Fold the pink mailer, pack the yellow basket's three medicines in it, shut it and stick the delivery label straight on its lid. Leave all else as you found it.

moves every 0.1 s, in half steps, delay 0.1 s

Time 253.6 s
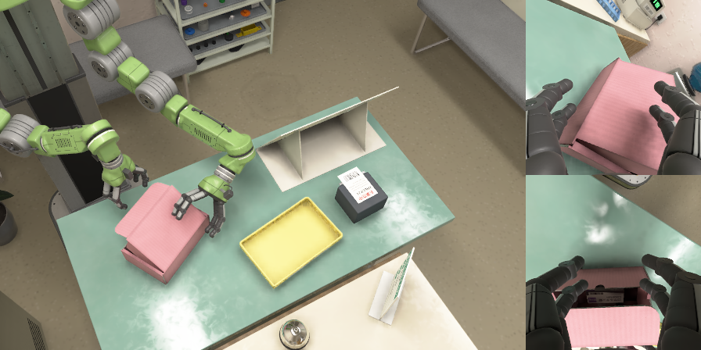C558 R411822437512599493555500584073t518456647i518545647m482545646r482455647e336790464 L460824413448543426427432511104t519560647i518440647m482440646r482560646e429782501

hold
hold
R500500496501498503500 L486502496500498500500
R506500490502498504500 L475504491
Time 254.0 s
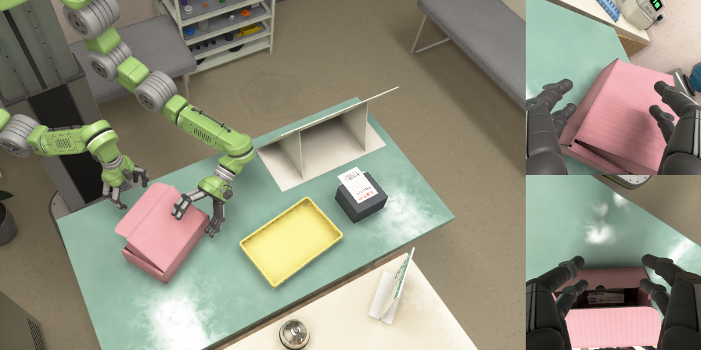C558 R411822437512599493555500584073t518456647i518545647m482545646r482455647e336790464 L460824413448543426427432511104t519560647i518440647m482440646r482560646e428783501

R510498485502498504500 L469506490500498500500
R510498485502496504500 L473504490498496499500
R510504485502498504500 L482502496
R510510487502498504500 L491500499500500500500
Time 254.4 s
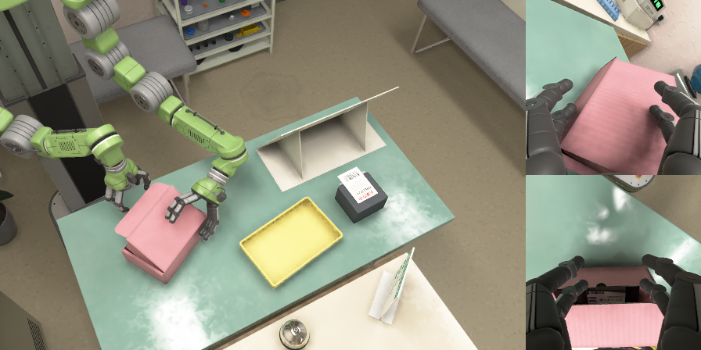C558 R413823434508600495553500585073t518456647i518545647m482545646r482455647e341788462 L455825410450543424427432510104t519560647i518440647m482440646r482560646e424785502

R514514490
R514516490502500501500
R514516490
R516514489499500497500
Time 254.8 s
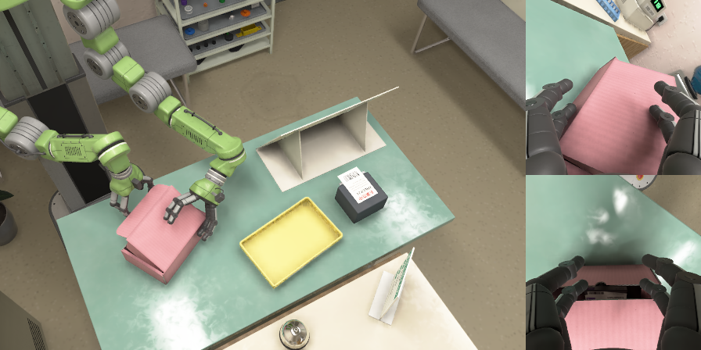C558 R416826432506600497553500585073t518456647i518545647m482545646r482455647e344788460 L455825410450543425427432510104t519560647i518440647m482439646r482560647e424785502

R517512487496500495500
R517508487496500495500
R519506488495500492500
R520502487495500490500
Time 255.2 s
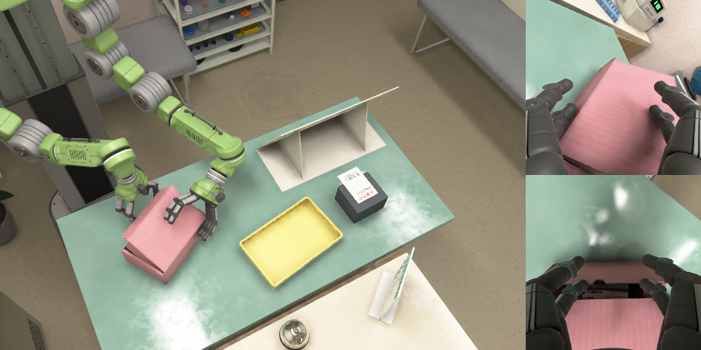C558 R420829429508600495553500585073t518456647i518545647m482545646r482456647e346790459 L455824410450542424428432510104t519560647i518440647m482439646r482560646e424784502

R520498487491500485500 L492504505497504493500
R517494487488500481500r500499499 L490506505495506490500
R509494494492500486500
L492504505
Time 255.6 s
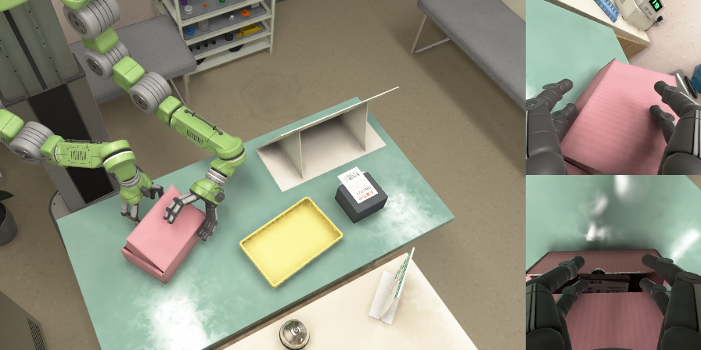C558 R424830426518598489553500585073t518456647i518545647m482545647r482456647e344793460 L455825410450542424426434512104t519560647i518440647m482439646r482561646e424785502

hold
R498494499498500499500r500499500
hold
Lr500499501
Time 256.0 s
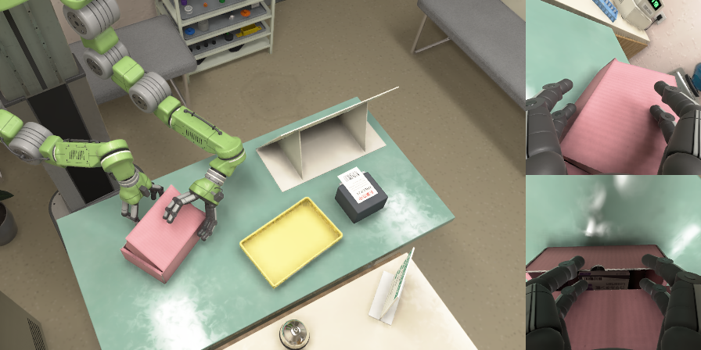C558 R424830426519597489553500585073t518456647i518545647m482545647r482455646e344793460 L454825410450542424426434512104t519560647i518440647m482439646r482561646e424785502

hold
R497496501 L492504505497502493500r500498501
R499498502 L491506506495506490500
R497500501 L490508508492508486500
R496502502498500496500m500500501 L490506508490510482500r500498500
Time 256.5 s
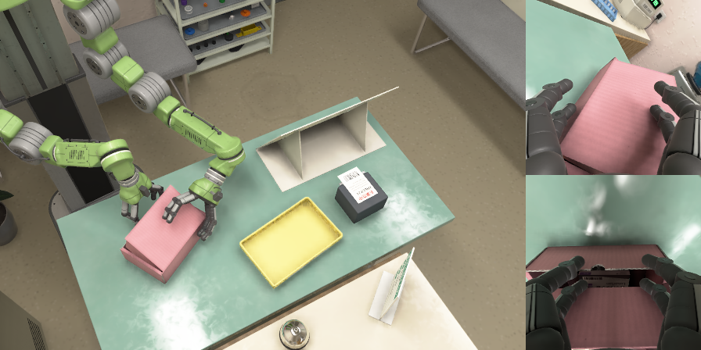C558 R424830426519597488553500585073t518456647i518545647m482545647r482455646e344793460 L454826411450542425424437516104t519560647i518440647m482439646r482560647e423786503

R493504503r500500501 L489508510490510482500
R490504505498500496500 L489506510487510483500
R487502506496500495500m500499500 L491506511489510484500
R486500508496500495500 L491506511490510482500r500501499
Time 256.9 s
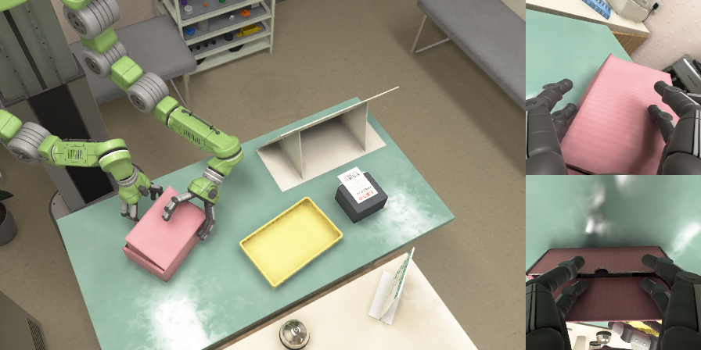C558 R423831427521597487553500585073t518456647i518545647m482546647r482455647e341796462 L452827413450542424418448525104t519560647i518440647m482439646r482558647e421788504

R485496509499500494500m500498499 L491508511490510482500r500502499
R481494512499500494500 L492510509489508484500
R478490512498500496500r500499499 L493508507491508485500r500503500
R477488514r500500499 L495506508489510484500
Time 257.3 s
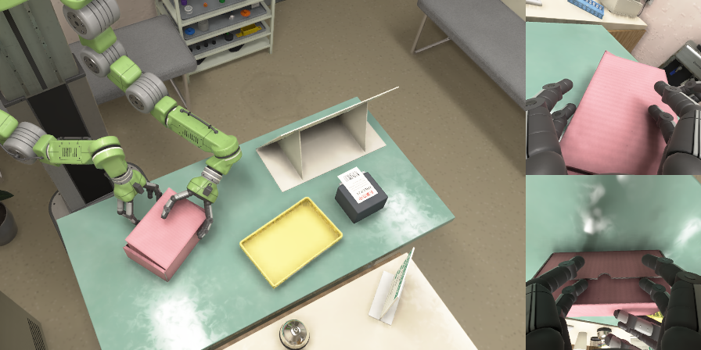C558 R420830429525596485553499585073t518456647i518545647m482544647r482455647e336797464 L451829414450543424415460533104t519560647i518440647m482439646r482560646e420790506

R478486512m500501500 L495506508489510484500
R482486510 L495508508489510484500
R489490507 L493508507489508484500
L495506508491508485500r500499500
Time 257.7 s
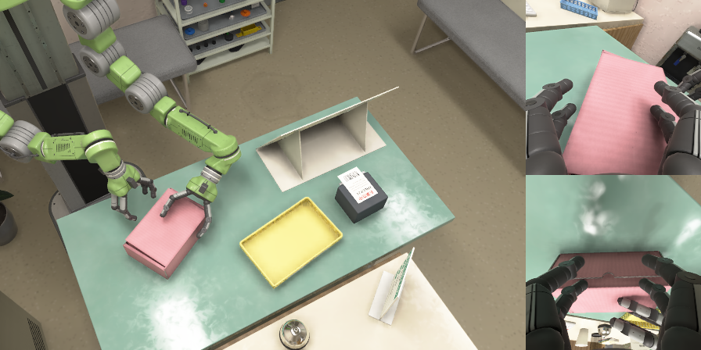C558 R417828431526595485553500585073t518456647i518545647m482544647r482455646e333797465 L451830416450543425414473542104t519560647i518440647m482439646r482562646e419791507

R497498501 L496504507493508489500
L497504505495506490500r500499500
hold
L496502502498502496500
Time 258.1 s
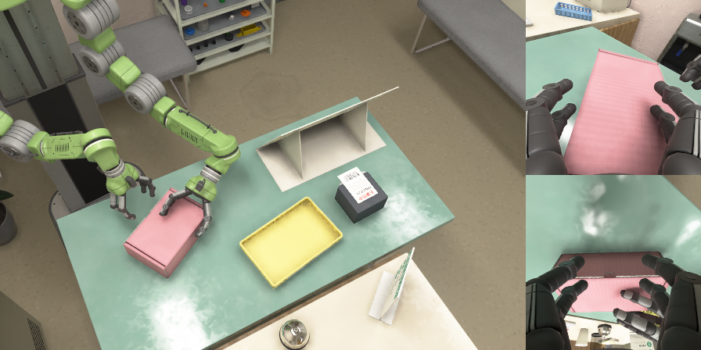C558 R417828431525596485553500585073t518456647i518545647m482544647r482455646e334797465 L450832417450543425414482547104t519560647i518440647m482439646r482561646e418792507

L497498501r500499500
hold
Rt500501500i500499500m500499500r500501500 L499498502500500500500r500498500
R492486486509508494500t500507500i500493500m500493500r500507500 L499480502
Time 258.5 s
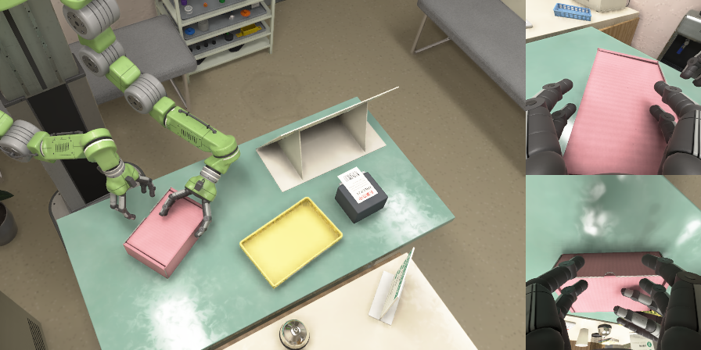C558 R417828431525596485553500585073t518456647i518545647m482544647r482455646e334797465 L450832417450543425414482547104t519560647i518440647m482439646r482561646e419792507

R484470464521516482500t500512500i500488500m500488500r500512500 L497454501
R476458447530522474500t500512500i500488500m500488500r500512500 L493432500499502497500r500500501
R473454438535526470500t500512500i500488500m500488500r500512500e481496467 L488422500500504496500r500501500
R472460431538528469500t500512500i500488500m500488500r500512500e483498463 L477414502501508494500
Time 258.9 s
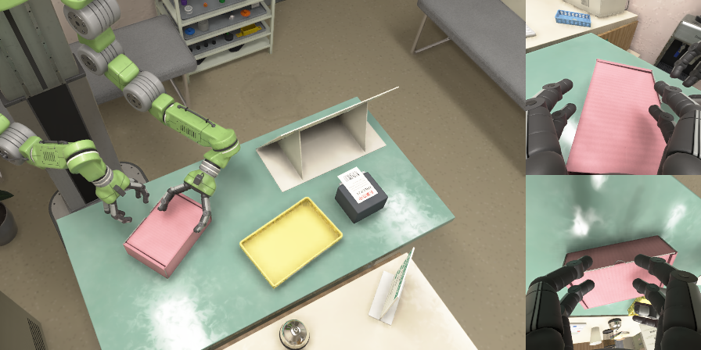C558 R413820422539592498562475574047t518469647i518532647m482532647r482468646e330796460 L449820417450544425414484548104t519560647i518440647m482439646r482560647e417789508

R478472425538528469500t500511500i500488500m500488500r500512500 L469406504502514489500e495478497
R481484420538528469500t500505500i500495500m500495500r500505500 L464402506501518487500e496474495
R483496418538528469500t500503500i500495500m500495500r500505500 L462402507501518487500
R484498417536528468500t500504499i500495499m500495499r500504499 L460400508501520487500
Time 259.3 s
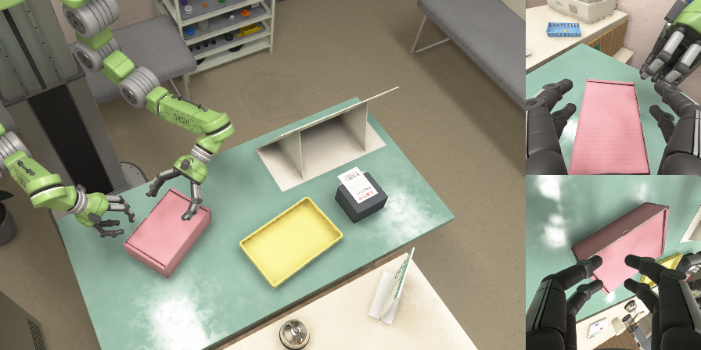C558 R410816406559579513566443549027t518479647i518522647m482522647r482477646e326796452 L443800418447549431418490557104t519560647i518440647m482439646r482560646e416783507

R484502417535530470500t500501500i500499500m500499500r500500501 L460402508502520485500
R485500415535530470500i500499500m500499500r500501500 L458398507502520485500e508462479
R484502417535528470500m500501500 L460400508503518488500e510468476
R484502417536528468500 L465414507502516489500
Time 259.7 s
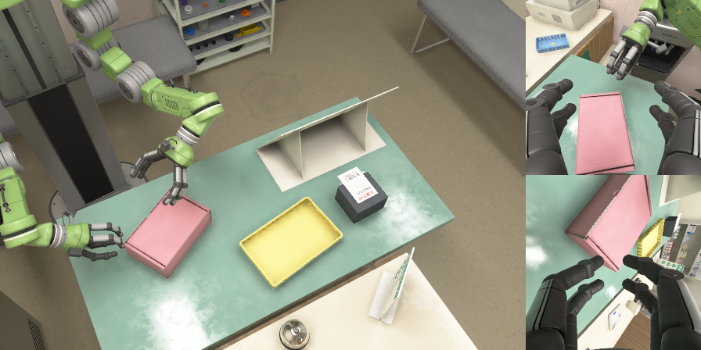C558 R408816388578560518558420518024t518480647i518520647m482520646r482479647e323797443 L434780420444556439425497567104t519560647i518440647m482439646r482560646e416776504

R485500418536530468500 L474432505502514489500
R487502419535530470500 L481458504
R486502421535528470500 L491482504
R488500429531526472500
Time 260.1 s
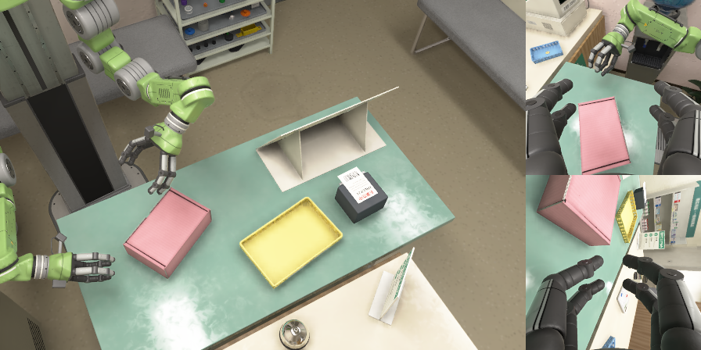C558 R405816370592537514539409484024t518480647i518520647m482520646r482480646e321796434 L430770420443559443429500571104t519560647i518440647m482439646r482560646e416770503

R490502444525522478500
R495502466516514486500
Le512516489
Le512516489
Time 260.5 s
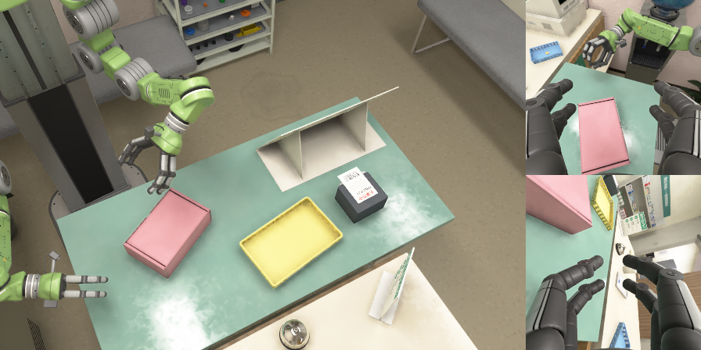C558 R404816361596525508526409469024t518480647i518520647m482520646r482480646e320795430 L431771420443559443430500571104t519560647i518440647m482439646r482560646e417771502

R500498504
Le507506493
hold
hold
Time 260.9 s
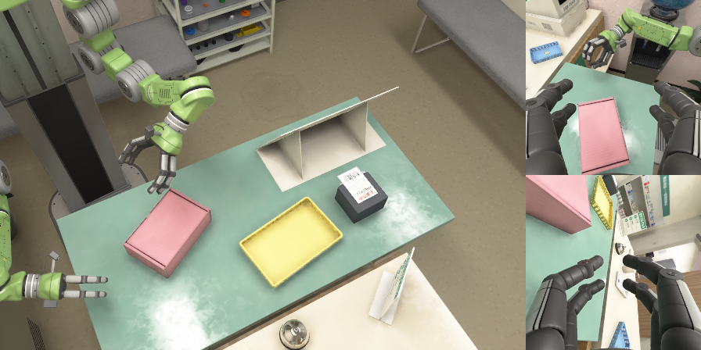C558 R404816361596525507526409469024t518480647i518520647m482520646r482480646e320795430 L431771420443559443430500571104t519560647i518440647m482439646r482560646e417772502

hold
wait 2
R501498506 L500500504
hold
hold
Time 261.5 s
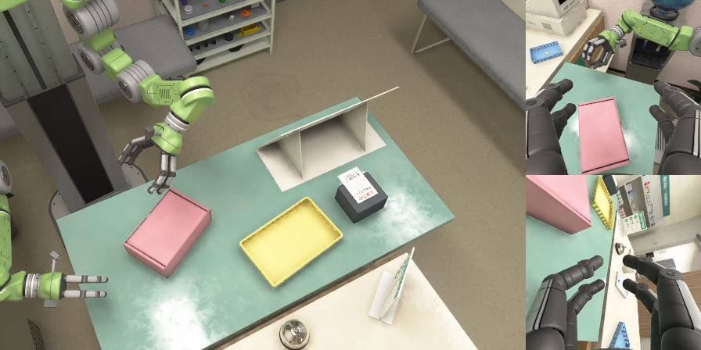C558 R404816362596525507526409469024t518480647i518520647m482520646r482480646e320795431 L431771421443559443430500571104t519560647i518440647m482439646r482560646e417772502

hold
R499498502 L499498502 B500501501
B501509505
B503521512
B504535519
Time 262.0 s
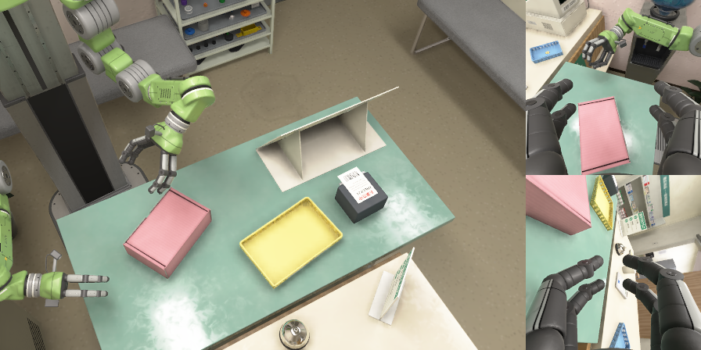C558 R407816363596525508526409469024t518480647i518520647m482520646r482480646e325795432 L432770422444560443429500570104t519560647i518440647m482439646r482560646e421772505

B505546526
B505554531
B506559533
B506559533
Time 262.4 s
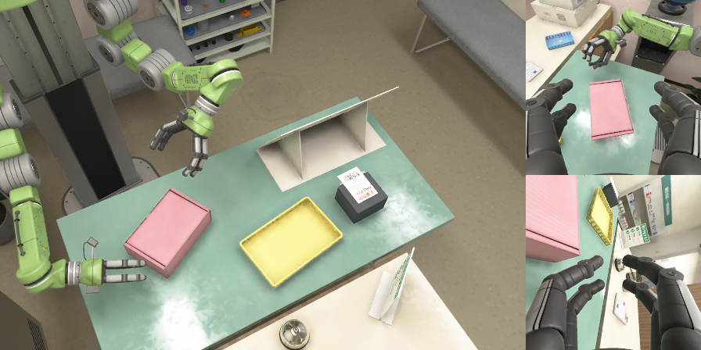C558 R438816378595526516529409472024t518480647i518520647m482520646r482480646e352795441 L459771439448559438424500565104t519560647i518440647m482439646r482560646e441772521

B506556532
B505550529
B504541524
B503530517
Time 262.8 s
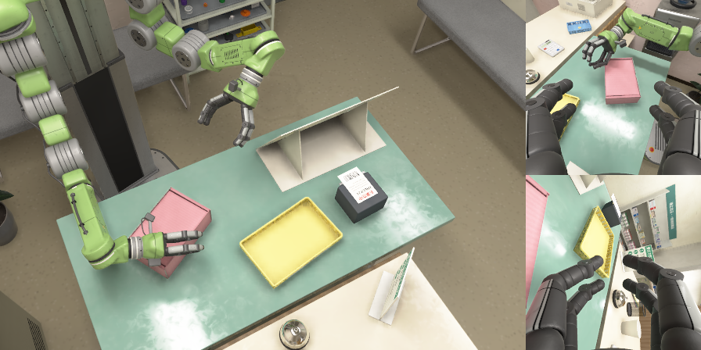C558 R470816398594526524532409475024t518480647i518520647m482520646r482480646e377795452 L486771461453559434418500558104t519560647i518440647m482439646r482560646e459772540

B502516509
B502508505
B505511507
B510524515
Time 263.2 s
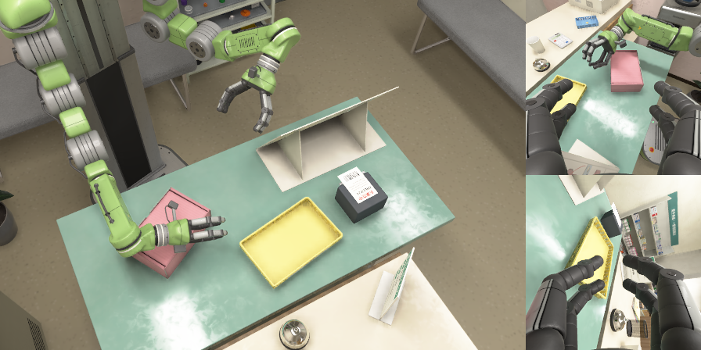C558 R479815405593526527532409475024t518480647i518520647m482520646r482480646e384795455 L493771468455559433417500555104t519560647i518440647m482439646r482560646e464772545

B516538523
B520549530
B523557534
B523560536
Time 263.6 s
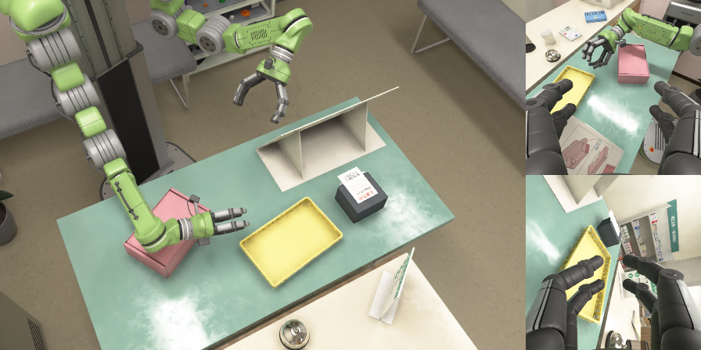C558 R505816418591525534534409477024t518480647i518520647m482520646r482480646e410795463 L514771481460559430413500549104t519560647i518440647m482439646r482560646e483772559

B522558535
B520552532
B518543526
B513532520
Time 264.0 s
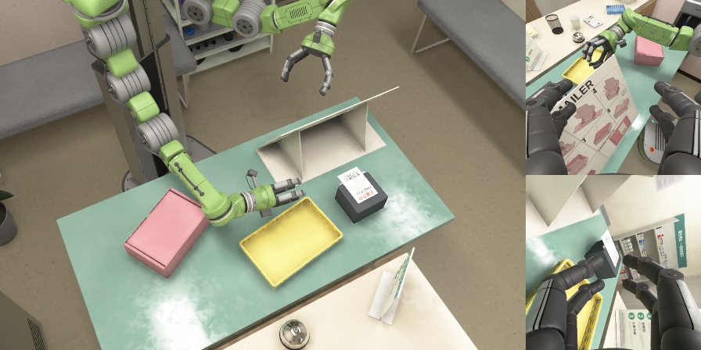C558 R541816442587526542536409481024t518480647i518520647m482520646r482480646e439795476 L544771506467559426409500540104t519560647i518440647m482439646r482560646e503772578

B508520513
hold
hold
hold
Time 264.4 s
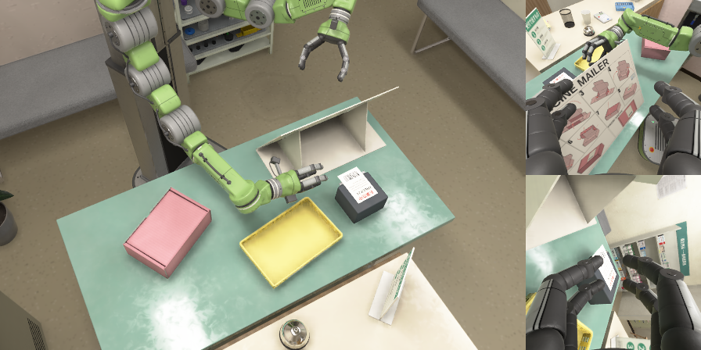C558 R551816449586526545537409482024t518480647i518520647m482520646r482480646e446795479 L553771514469559425407500538104t519560647i518440647m482439646r482560646e507772582

hold
hold
hold
hold
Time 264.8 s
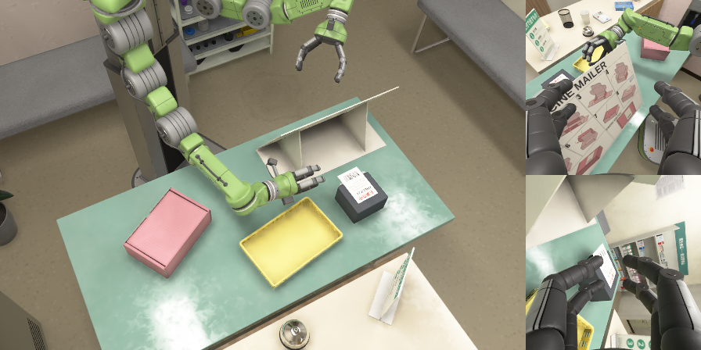C558 R550816448586525545536409482024t518480647i518520647m482520646r482480646e446795479 L551771512470559425407500538104t519560647i518440647m482439646r482560646e507772582

hold
hold
hold
R512520514
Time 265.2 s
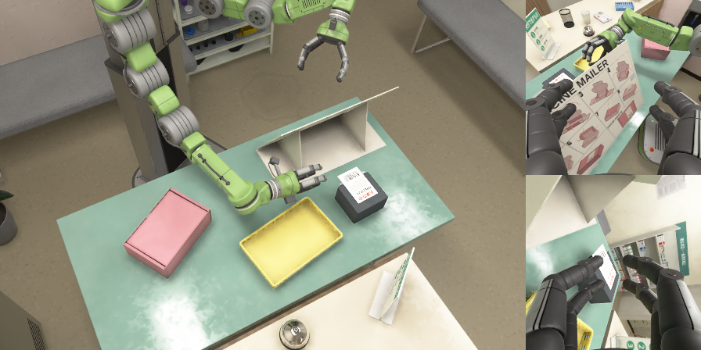C558 R551816449586526545536409482024t518480647i518520647m482520646r482480646e446795479 L552771513470559425407500538104t519560647i518440647m482439646r482560646e507772582

R531544527
R544560535
R548562537498502501500
R548552537
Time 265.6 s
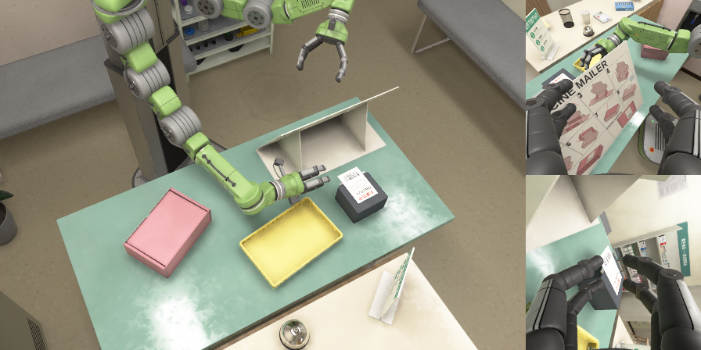C558 R557825454586525545536409482024t518480647i518520647m482520646r482480646e450796480 L551771513470559425407500538104t519560647i518440647m482439646r482560646e507772582

R547538536
R546522534500502500500
R545510532
R541502527
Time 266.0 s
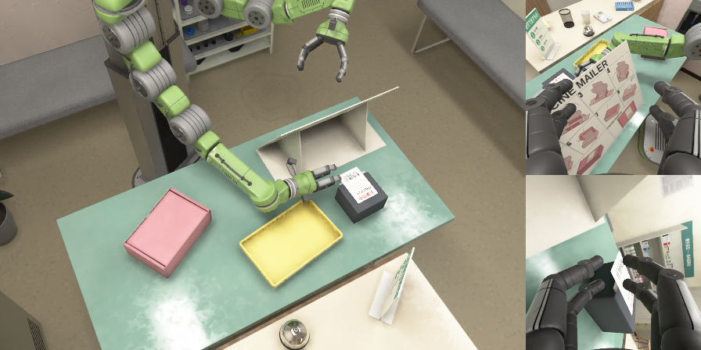C558 R568833461586526544537409482024t518480647i518520647m482520646r482480646e457794480 L551771513470559425407500538104t519560647i518440647m482439646r482560646e507772582

R535500522
R531500520
R525498519
R514496510
